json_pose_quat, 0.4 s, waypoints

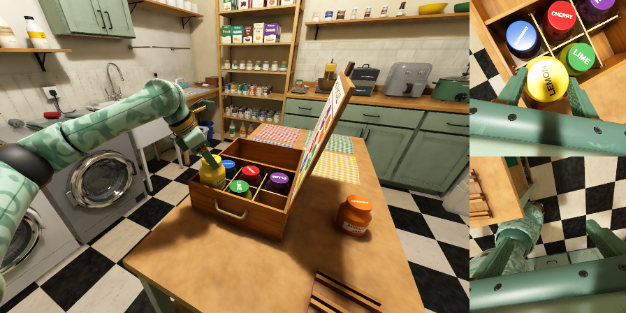R 349 -342 236, -5 0 -100, 0 -100 0, 110. L 579 296 178, 36 -29 -89, -65 -76 -1, 59. Base. Head 25 30. Camera 196 39 450, 79 37 -50, 42 -91 0
{"right": {"position": [0.349, -0.342, 0.236], "rotation": [0.001, 1.000, 0.000, -0.026], "gripper": 0.110}, "left": {"position": [0.579, 0.296, 0.178], "rotation": [0.077, 0.912, -0.336, 0.223], "gripper": 0.059}, "base": [0.000, 0.000, 0.000], "head": [0.435, 0.522]}

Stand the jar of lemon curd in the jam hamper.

{"left": {"position": [0.578, 0.295, 0.138], "gripper": 0.049}}
